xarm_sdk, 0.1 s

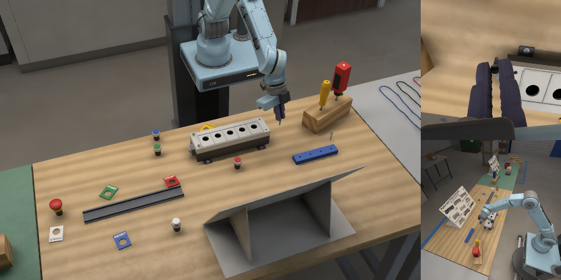R 657 33 143, 33 10 -94, 31 -95 0, 8. Base. Camera 1671 -550 1170, -67 22 -70, 33 95 -2
arm.set_servo_cartesian([656.8, 32.8, 142.7, 179.9, -19.9, 17.9])
arm.set_gripper_position(91)
base.move(0.0, 0.0, 0.0)

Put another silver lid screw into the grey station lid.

arm.set_servo_cartesian([633.6, 7.3, 135.7, 179.9, -19.9, 15.4])
arm.set_gripper_position(0)
base.move(0.0, -0.2, 0.0)
